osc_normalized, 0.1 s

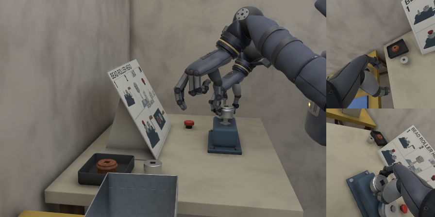R 400 -22 925, 0 0 -100, 86 50 0, 42, tips 15 19 124, 25 76 125, 6 75 125, -10 42 56, -22 42 51. L 483 329 1021, 0 0 -100, -97 -24 0, 64, tips 15 -7 124, 23 -86 126, 6 -87 126, -10 -41 66, -21 -39 60. Camera 465 1237 1215, 11 -97 -22, -99 -12 2

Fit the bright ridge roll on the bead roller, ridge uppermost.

[-0.001, 0.000, -0.014, 0.000, 0.000, 0.000, 0.44, 0.000, 0.000, 0.000, 0.000, 0.000, 0.000, 0.000, 0.000, 0.000, 0.000, 0.000, 0.000, 0.000, 0.000, 0.000, 0.000, 0.000, 0.000, 0.000, 0.000, 0.000, -0.34, 0.000, 0.000, 0.000, 0.000, 0.000, 0.000, 0.000, 0.000, 0.000, 0.000, 0.000, 0.000, 0.000, 0.000, 0.000]
